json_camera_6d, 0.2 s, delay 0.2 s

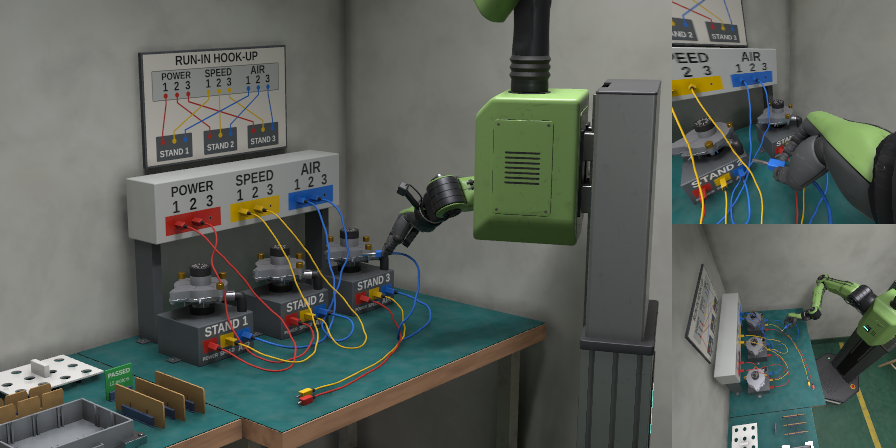R 108 57 2280, -55 78 30, 7 -31 95, 2, tips 16 35 124, 16 58 125, 7 46 62, -10 44 55. Base. Camera 733, -1 -98 -21
{"arm": {"position": [0.108, 0.057, 2.280], "rotation": [-0.831, -0.545, -0.113, 0.073, -0.308, 0.949], "gripper": 0.002, "thumb": [0.016, 0.035, 0.124], "index": [0.016, 0.058, 0.125], "middle": [0.007, 0.046, 0.062], "ring": [-0.010, 0.044, 0.055]}, "base": [0.000, 0.000, 0.000]}

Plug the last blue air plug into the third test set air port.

{"arm": {"position": [0.091, -0.019, 2.352], "rotation": [-0.751, -0.655, 0.086, 0.407, -0.356, 0.841], "gripper": 0.000, "thumb": [0.017, 0.056, 0.116], "index": [0.019, 0.038, 0.116], "middle": [0.007, 0.046, 0.062], "ring": [-0.010, 0.044, 0.055]}, "base": [0.000, 0.000, -0.001]}
